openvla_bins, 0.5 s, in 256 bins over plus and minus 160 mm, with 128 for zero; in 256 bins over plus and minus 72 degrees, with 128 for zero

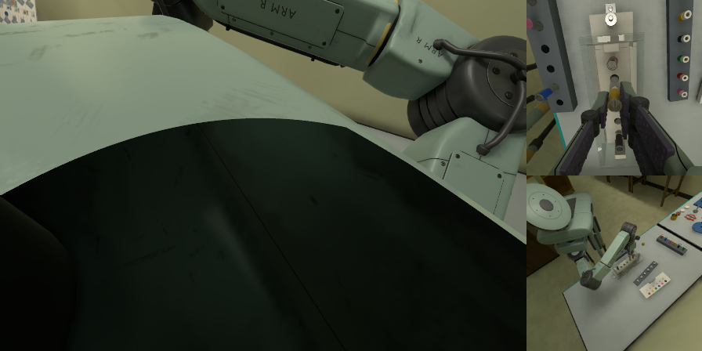R -101 -71 446, 0 66 75, 56 -62 54, 14. Base. Head 60 49. Camera 477, 0 -66 -76

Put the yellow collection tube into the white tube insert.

127 150 153 129 128 129 26 128 128 128 128 128
